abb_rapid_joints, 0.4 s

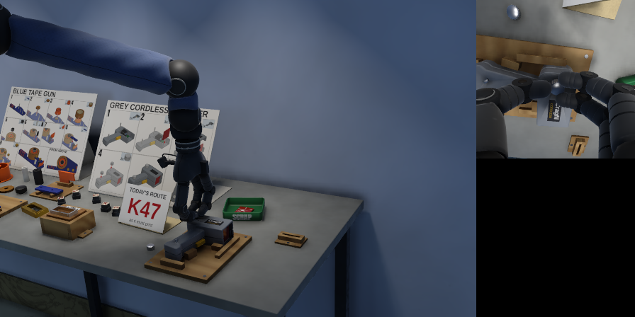R joints 107 -2 107 107 69 11 -160, 595 -668 894, 0 -1 -100, 82 -57 0, 6, tips 0 -17 158, 15 12 160, -15 11 159. Torso joints 635. Camera -708 -585 1520, 93 -14 -34, -17 -98 -5
MoveAbsJ [106.9,-1.5,106.8,106.9,68.9,11.3,-160.5], vmax, fine, tool0;
g_MoveTo 5.7;
Set_thumb [0.0,-16.6,158.2];
Set_index [15.2,12.3,159.6];
Set_middle [-15.2,10.9,159.4];
Set_torso [634.9];

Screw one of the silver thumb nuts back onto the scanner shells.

MoveAbsJ [106.5,-1.5,107.0,106.8,68.9,10.9,-160.8], vmax, fine, tool0;
g_MoveTo 0.0;
Set_thumb [0.0,-12.5,156.0];
Set_index [15.2,7.6,157.3];
Set_middle [-15.2,6.4,156.8];
